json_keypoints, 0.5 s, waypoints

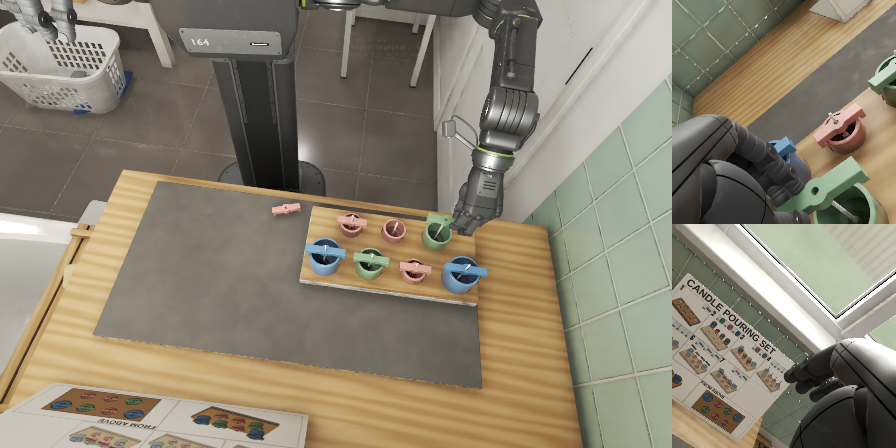R 492 -25 508, 10 -6 -99, 97 -23 11, 81, tips 13 -10 103, 18 89 104, 3 90 105, -11 90 102, -24 88 86. L 487 423 118, 0 -7 -100, -99 14 -1, 9, tips 12 -28 105, 20 -49 106, 5 -51 105, -9 -36 48, -18 -34 44. Base. Camera 822 157 713, -48 7 -87, 3 100 6
{"right": {"points": [479.9, -18.5, 626.9, 443.5, -13.3, 502.1, 540.6, -36.9, 513.3], "thumb": [12.6, -10.3, 103.3], "index": [17.7, 89.0, 104.3], "middle": [3.3, 89.5, 105.3], "ring": [-10.5, 89.9, 102.2], "little": [-23.7, 87.9, 85.7]}, "left": {"points": [487.6, 430.9, 237.9, 472.7, 425.0, 118.1, 501.4, 420.9, 118.3], "thumb": [12.4, -28.5, 104.6], "index": [19.8, -49.3, 106.0], "middle": [5.0, -50.8, 105.3], "ring": [-8.7, -35.8, 48.0], "little": [-18.3, -34.3, 43.6]}, "base": [0.0, 0.0, 0.000]}

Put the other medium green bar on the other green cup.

{"right": {"points": [479.6, -18.1, 627.0, 443.3, -12.9, 502.2, 540.4, -36.5, 513.5]}, "left": {"points": [485.8, 436.3, 237.5, 475.0, 424.6, 118.2, 494.8, 421.9, 118.3], "thumb": [14.1, -37.7, 101.8], "index": [19.7, -44.1, 104.7], "middle": [4.8, -47.1, 103.9], "ring": [-8.9, -35.2, 47.8], "little": [-18.0, -34.3, 43.5]}, "base": [0.0, 0.2, 0.000]}
